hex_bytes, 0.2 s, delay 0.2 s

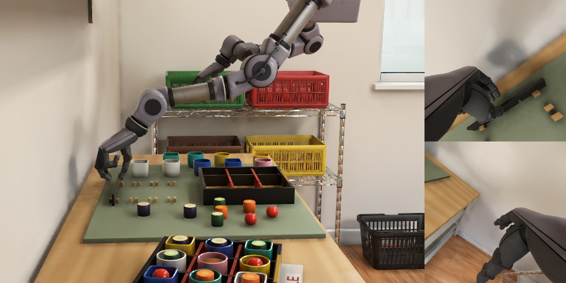R -18 288 2300, 0 100 0, -100 0 -7, 96, tips 15 -12 123, 26 105 124, 5 106 125, -16 106 122, -40 102 103. L -263 412 1571, 0 100 0, 100 0 8, 19, tips 15 -30 124, 22 -64 125, 5 -64 125, -11 -40 66, -27 -38 60. Base. Camera 478, 0 20 98, 100 0 0

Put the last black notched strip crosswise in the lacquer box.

80080080080080080000080080080080080080080080080080080080080080080080580686D800800800CE7800800800800800800800800800800800800800800800800800800
